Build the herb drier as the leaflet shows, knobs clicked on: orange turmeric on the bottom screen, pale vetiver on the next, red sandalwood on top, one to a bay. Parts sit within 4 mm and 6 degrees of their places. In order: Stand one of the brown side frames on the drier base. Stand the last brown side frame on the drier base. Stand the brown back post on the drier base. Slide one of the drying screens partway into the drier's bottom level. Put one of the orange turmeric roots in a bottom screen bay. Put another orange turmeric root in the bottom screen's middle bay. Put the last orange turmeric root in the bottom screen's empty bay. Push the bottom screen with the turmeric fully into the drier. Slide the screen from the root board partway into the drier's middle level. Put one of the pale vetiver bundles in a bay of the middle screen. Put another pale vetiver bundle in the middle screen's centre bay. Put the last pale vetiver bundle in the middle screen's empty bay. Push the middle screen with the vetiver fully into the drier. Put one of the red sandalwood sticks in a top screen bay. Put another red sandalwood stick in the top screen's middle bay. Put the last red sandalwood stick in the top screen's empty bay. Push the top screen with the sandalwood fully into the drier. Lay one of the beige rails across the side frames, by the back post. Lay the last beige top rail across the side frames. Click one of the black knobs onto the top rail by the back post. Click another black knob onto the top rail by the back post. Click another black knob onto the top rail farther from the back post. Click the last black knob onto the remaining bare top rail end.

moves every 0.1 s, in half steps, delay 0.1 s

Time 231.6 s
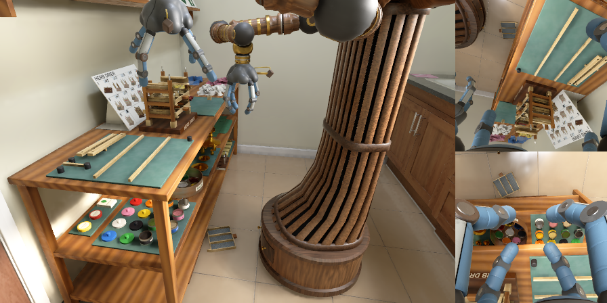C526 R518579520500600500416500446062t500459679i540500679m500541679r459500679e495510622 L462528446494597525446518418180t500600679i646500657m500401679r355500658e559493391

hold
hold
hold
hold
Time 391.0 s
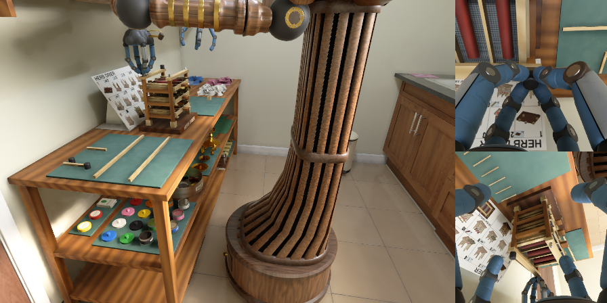C526 R461529658486597479518481403140t500420679i579500679m500579679r421500679e562500704 L405549568500600500556500417015t500517678i518501679m500482679r483500678e437491469

L501510498
L503508497
L503512497
L501516498
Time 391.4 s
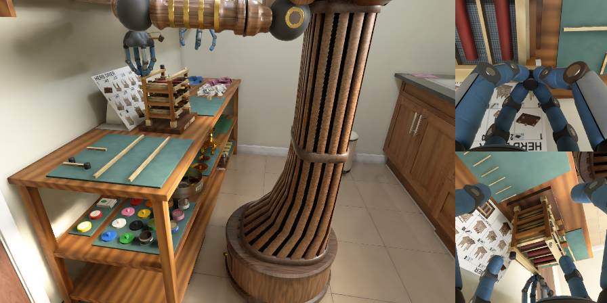C526 R461529658486597479518481403140t500420679i579500679m500579679r421500679e562500704 L405551568500600500556500417015t500517678i518501678m500482679r483500678e437492469

L501520498i474499484m501527484r523500486
L501522498t500483490m500527484r524500485
L501526498
L501532498
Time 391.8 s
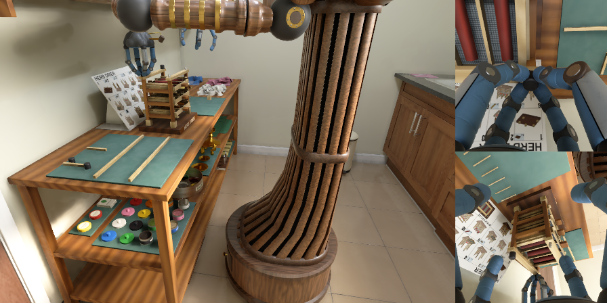C526 R461529658486597479518481403140t500420679i579500679m500579679r421500679e562501704 L405552568499600500556500417015t500517678i518501678m500482679r483500678e437493469

L499500498500500500500
hold
hold
L503502497
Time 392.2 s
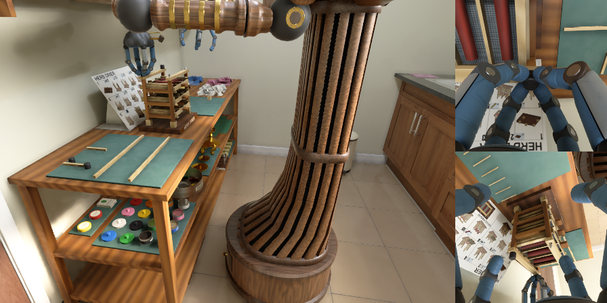C526 R460530658486597478518481403140t500420679i579500679m500579679r421500679e562501704 L405551568500600500555500417015t500517678i518501679m500482679r483500678e437493469

hold
hold
L501502498
hold
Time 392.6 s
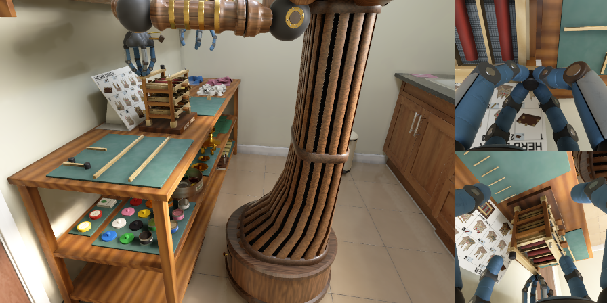C526 R461529658486597479518481403140t500420679i579500679m500579679r421500679e562500704 L405551568500600500555500417015t500517678i518501679m500482679r483500678e437493469

L501500498
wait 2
L501500498500500500500t500491495i486500492m500514492r512500493
Lt500501500i499500500m500501500r501500500
Li501500500m500499500r499500500
Lt500501500i501500500m500498500r499500500
Lt500501499i502500499m500498499r498500499
Lt500502499i502500499m500497499r498500499
Lt500504500i504500500m500496500r496500500
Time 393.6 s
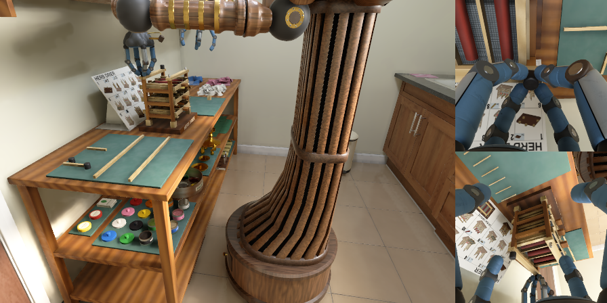C526 R461529658486597479518481403140t500420679i579500679m500579679r421500679e562500704 L405551568500600500555500417021t500520678i521501679m500480679r480501678e437493469

L503500497t500504500r497500500
Lt500502500m500497500
Lt500501500i501499500r499500501
Lm500499500r499500501
hold
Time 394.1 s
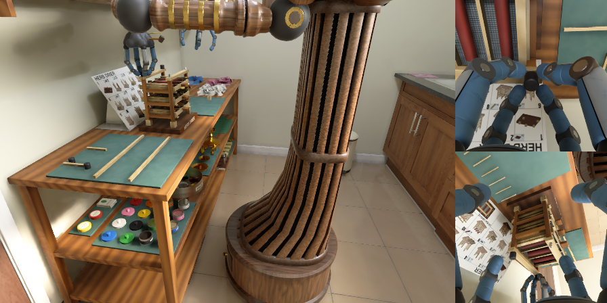C526 R461529658486597479518481403140t500420679i579500679m500579679r421500679e562500704 L405552568500600500555500417029t500524678i524500679m500475679r476501679e437493469

hold
Lr499499500
L501488498
L501472498
L507462481
L512460453e502480464
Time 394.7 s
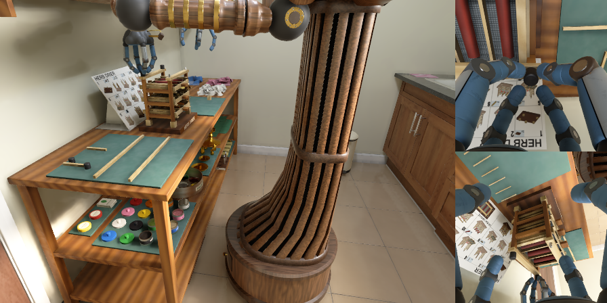C526 R461529658486597479518481403140t500420679i579500679m500579679r421500679e562500704 L405548568500600500555500417029t500524678i524500679m500475679r476500679e437492469

L512474424500502500500e505490436
L506500403e510506416
L496524397499504498500e513520413
L487538400499508498500e514528423
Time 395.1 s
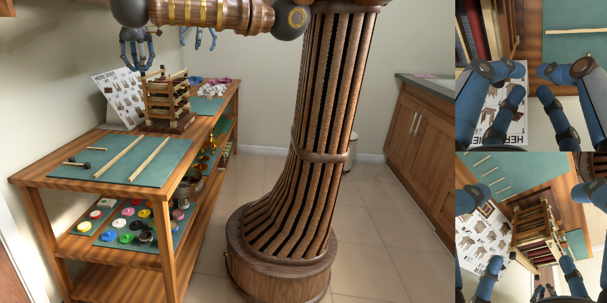C526 R461529658486597478518481403140t500420679i579500679m500579679r421500679e562501704 L407545551499600500554501416029t500524678i524500679m500475679r476500679e439490454

L482546403499510498500e517534427
L478552406499510498500e520532430
L476552407500510500500
L474550407498510501500
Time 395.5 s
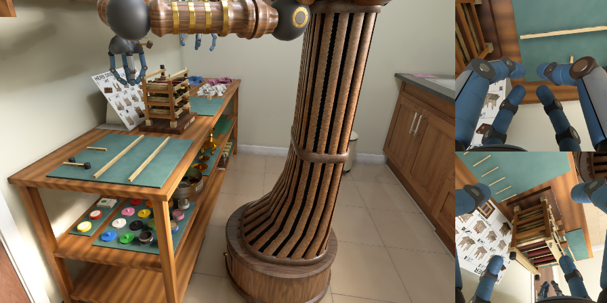C526 R461529658486597478518481403140t500420679i579500679m500579679r421500679e562501704 L402556530500600500548500412029t500524678i524500679m500475679r475500679e443496436

L476550407498510501500e526530443
L476552407500510500500e528524443
L476552407500510500500
L476550407500508500500
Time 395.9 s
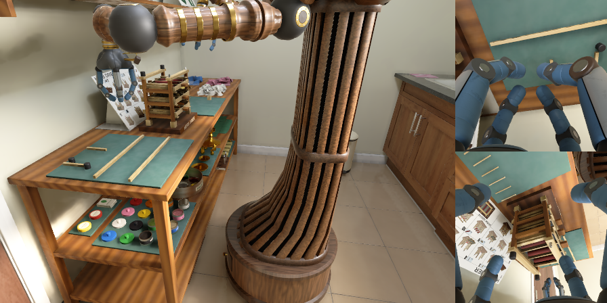C526 R461529658486597478518481403140t500420679i579500679m500579679r421500679e563500704 L396568510500600500541500409029t500524678i524500679m500475679r475500679e449502422

L474548407500508500500
L474552407498510501500e527522461
L474550407498510501500e527518463
L477550409501510502500e529520463
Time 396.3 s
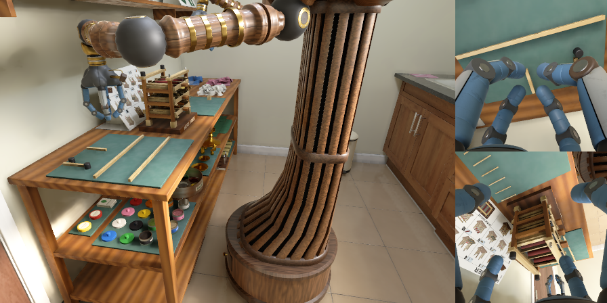C526 R461529658486597478518481403140t500420679i579500679m500579679r421500679e562501704 L390579489501600500534500406029t500524678i524500679m500475679r475500679e456509411

L477552409501510502500e526520468
L476552407498510501500
L476554415498508501500
L481560431501506502500
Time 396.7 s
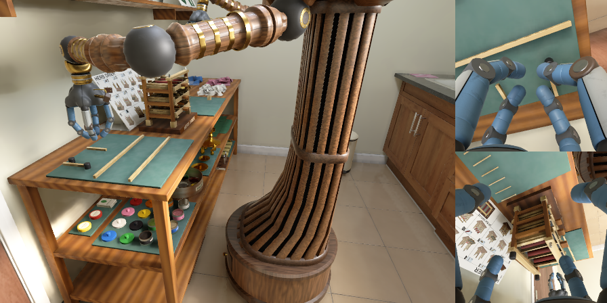C526 R461529658486597479518481403140t500420679i579500679m500579679r421500679e563501704 L384591470501600500526500403029t500524678i524500679m500475679r475500679e463513403

L489556451501506502500
L495544474e504518501
L500528494
L502510499
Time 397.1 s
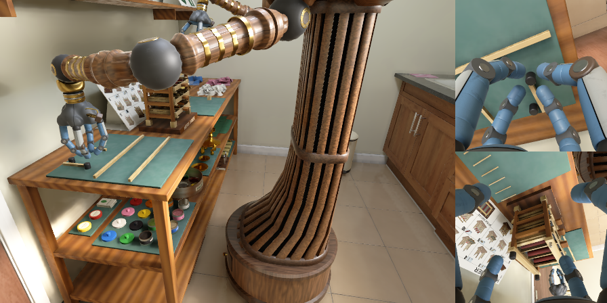C526 R461529657486597479518481403140t500420679i579500679m500579679r421500679e562501704 L381603461501600500523500403029t500524678i524500679m500475679r475500679e466519400

hold
hold
hold
L493504504
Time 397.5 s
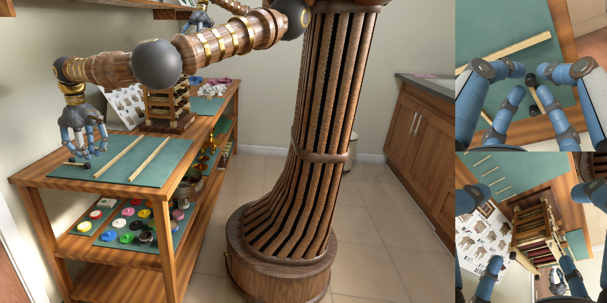C526 R461529658486597479518481403140t500420679i579500679m500579679r421500679e562501704 L381603461500600500523500403029t500524678i524500679m500475679r475500679e466520401

L480512512
L470524521
L467534524
L478540517
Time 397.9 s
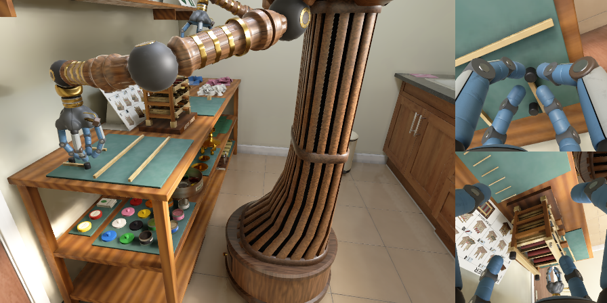C526 R461529658486597479518481403140t500420679i579500679m500579679r421500679e562501704 L376607464501600500523500403029t500524678i524500679m500475679r475500679e463521405

L491542505
L500534500e495514514
L503524497
L501510498
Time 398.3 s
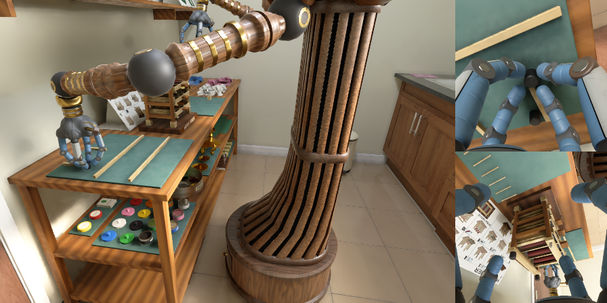C526 R461529658486597479518481403140t500420679i579500679m500579679r421500679e563501704 L374616466501600500523500403029t500524678i524500679m500475679r475500679e460526410

hold
hold
hold
Lt500498500i497500500m500503500r502500500
Lt500496500i495500500m500505500r505500500
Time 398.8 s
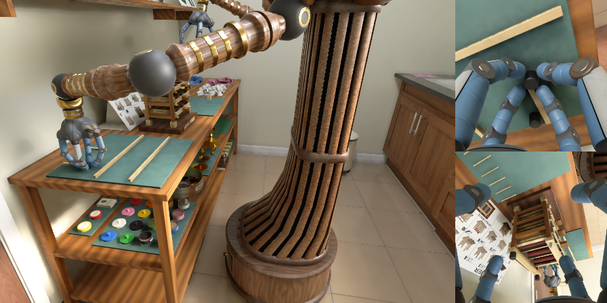C526 R461529658486597479518481403140t500420679i579500679m500579679r421500679e563501704 L374617466500600500523500403029t500524678i524500679m500475679r475500679e460526411

Lm500505500
Lt500496501i495500500m500505500r505500500
Lt500496501i495500500m500505500r505500500
Lt500496500i495500500m500506500r505500500
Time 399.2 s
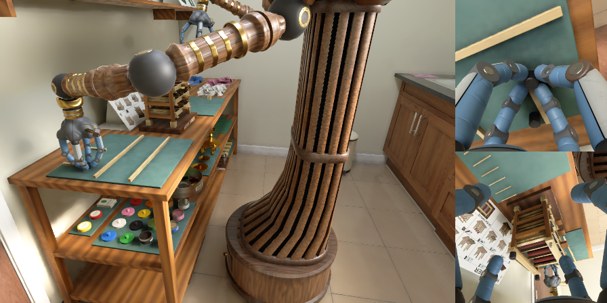C526 R461529658486597479518481403140t500420679i579500679m500579679r421500679e563501704 L374617466500600500523500403020t500520679i519500679m500480679r480500679e461526410

Lt500497498i494500497m500506497r506500497
Lt500490493i484500490m500516490r515500490
Lt500484489i475500483m500525483r524500483
Lt500483489i474499483m500525483r525500483
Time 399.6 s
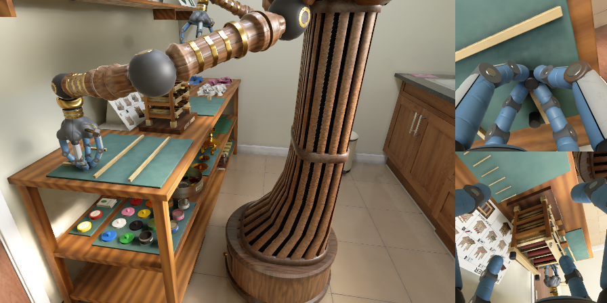C526 R461529658486597479518481403140t500420679i579500679m500579679r421500679e563501704 L374617466500600500523500403016t500518678i518500679m500483679r482500678e461526410

Li475499484r524500485
Lt500484491m500523485
hold
hold
L501496498
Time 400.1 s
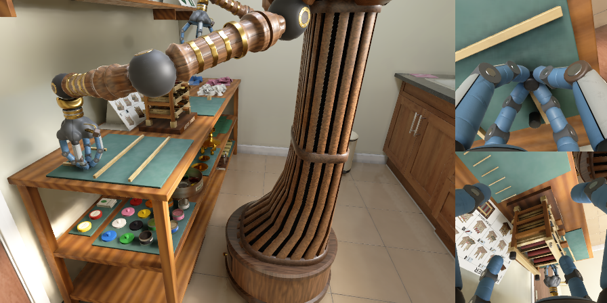C526 R461529658486597479518481403140t500420679i579500679m500579679r421500679e563501704 L374617466500600500523500403015t500518678i517500678m500483678r483500677e461526410

L501484498
L504466501
L510444514
L517428531e491466498
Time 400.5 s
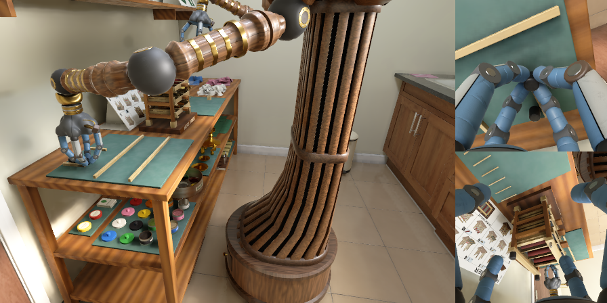C526 R461529658486597479518481403140t500420679i579500679m500579679r421500679e563501704 L374612466500600500523500403015t500518678i517500678m500483678r483500677e461524410

L527428553e485464506
L536432571e483470513
L540436578e481476520
L542438578e478476525
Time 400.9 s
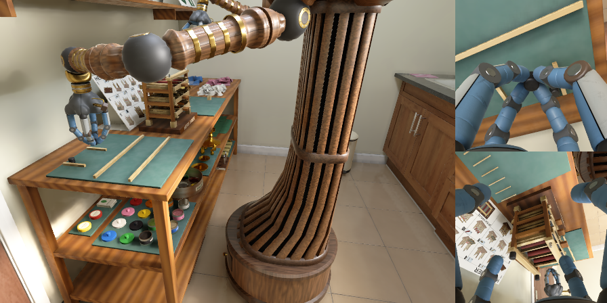C526 R461529658486597479518481403140t500420679i579500679m500579679r421500679e563501704 L380596479499600500523500403015t500518678i517500678m500483678r483500677e459517409

L542438578e478478527
L540438578e476476532
L540438578e473472537
L540438578e472472541
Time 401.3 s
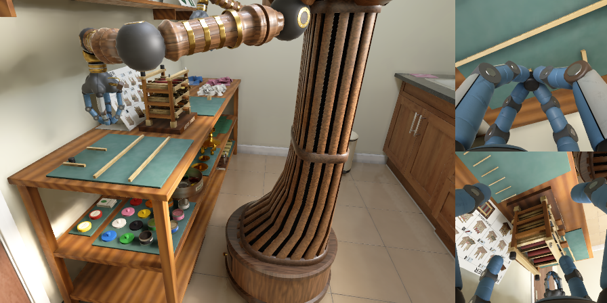C526 R461529658486597479518481403140t500420679i579500679m500579679r421500679e562501704 L389583497499600500523500403015t500518678i517500678m500483678r483500677e455511413

L542438578e472472543
L542438578i475501484r523500486
L540438578
L540438578
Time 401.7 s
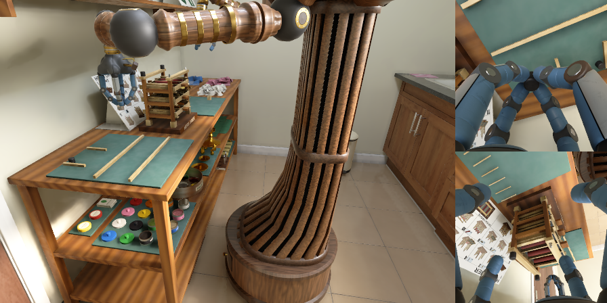C526 R461529658486597479518481403140t500420679i579500679m500579679r421500679e562501704 L398569514500600500523500403015t500518678i517501678m500483678r483500677e449505422

L542438576500500500500e473466559
L542438576e476464556
L540438576e476468563
L542440578e479468566
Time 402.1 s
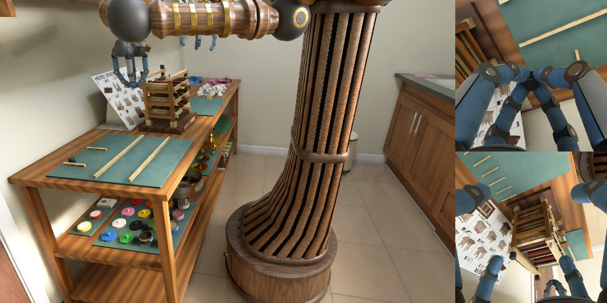C526 R461529658486597479518481403140t500420679i579500679m500579679r421500679e562501704 L407555532499600499523500403015t500518678i517501678m500483678r483500677e444497433

L543444581e479468574
L544452583e481476580
L545460587e484476583
L548474590e487482587
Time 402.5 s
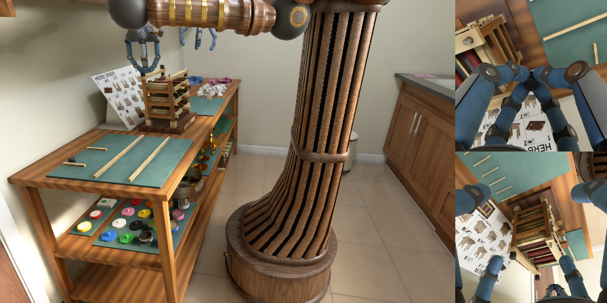C526 R461529658486597479518481403140t500420679i579500679m500579679r421500679e562500704 L416544551500600499523499403015t500518678i517501678m500483678r483500677e440490448

L548484592
L548492592
L550498592e497500592
L551500594e501496593
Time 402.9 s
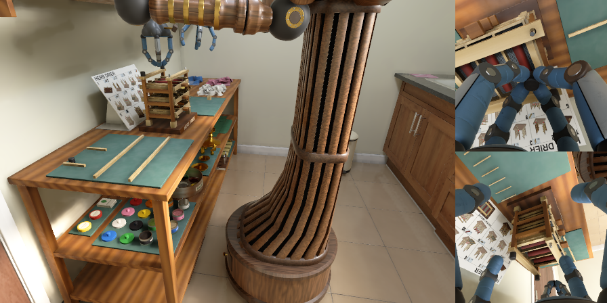C526 R461529658486597479518481403140t500420679i579500679m500579679r421500679e562500704 L427541572500600499523499403015t500518678i517501678m500483678r483500677e438487467

L549500594e505498594
L548502592e509502593
L548502592t500483490i475500484m500522486r522501487e514500596
L550502592e519500599
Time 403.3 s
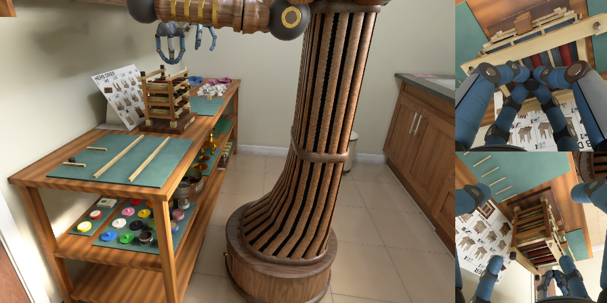C526 R461529658486597479518481403140t500420679i579500679m500579679r421500679e562500704 L437542593500600499523499403015t500518678i517501678m500483678r483500677e439486488

L547504587e522500587
L541510574
L530516550
L520520526
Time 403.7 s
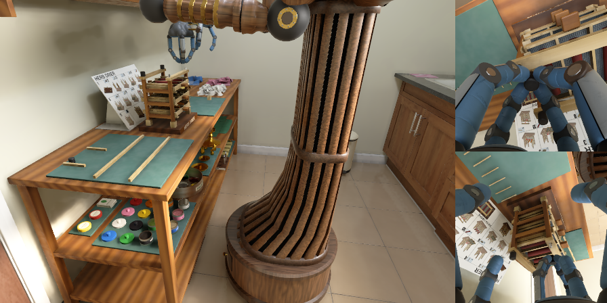C526 R461529658486597479518481403140t500420679i579500679m500579679r421500679e562500704 L446544612500600499523499403015t500518678i517501678m500483678r482500678e443486507

L508512508
hold
hold
hold
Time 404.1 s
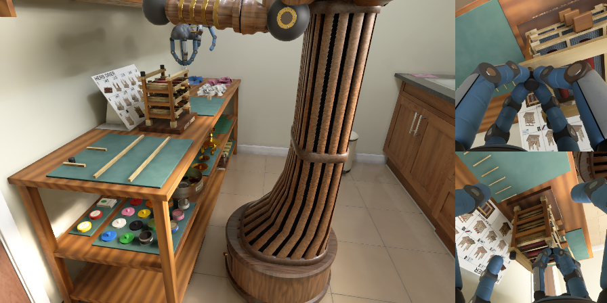C526 R461529658486597479518481403140t500420679i579500679m500579679r421500679e562500704 L448546614500600499523500403015t500518678i517501678m500483678r482500678e444488511

hold
hold
L503502497
L504506499
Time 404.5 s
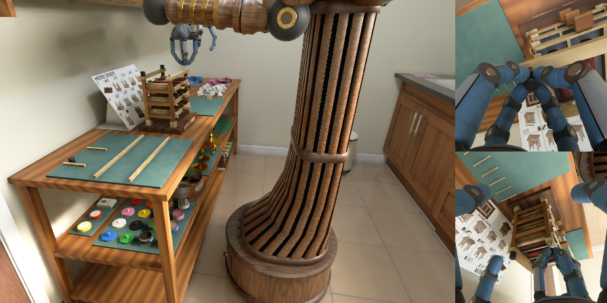C526 R461529658486597478518481403140t500420679i579500679m500579679r421500679e562500704 L448546614500600500523500403015t500518678i517501678m500483678r482500678e444488510

L504508499
L503508497
L503510497
L501510498
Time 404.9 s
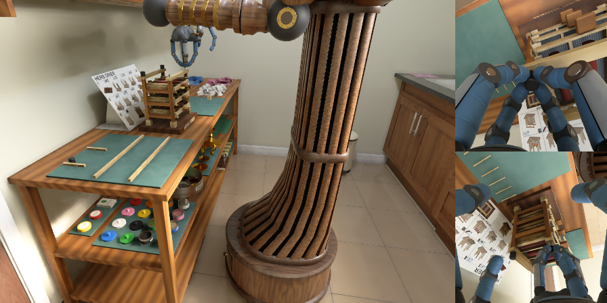C526 R461529658486597479518481403140t500420679i579500679m500579679r421500679e562500704 L448549614500600500523500403015t500518678i517501678m500483678r482500678e444489511

L501508498
L503508497
L503510497
L501510498
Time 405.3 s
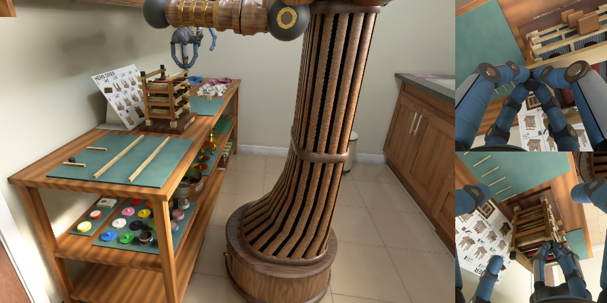C526 R461529658486597479518481403140t500420679i579500679m500579679r421500679e562500704 L448551614500600500523500403015t500518678i517501678m500483678r482500678e444491510

L501510498
L503512497e502504506
L503516497e502502506
L501520498
